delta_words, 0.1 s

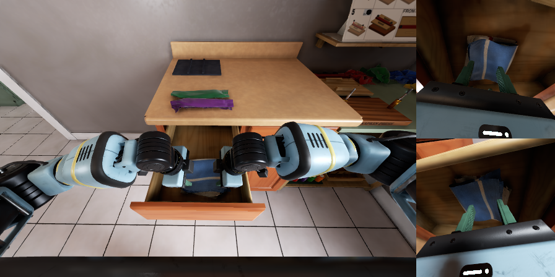R 39 449 226, -25 94 21, 1 22 -97, 50. L -66 444 224, 24 95 22, 6 -24 97, 51. Base. Head 0 49. Camera 1256, 0 75 66, 100 0 0

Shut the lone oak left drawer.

R up 9 near 2 tipaway 0 L left 1 up 9 near 2 tipaway 0 open 1 B500500500 E501500
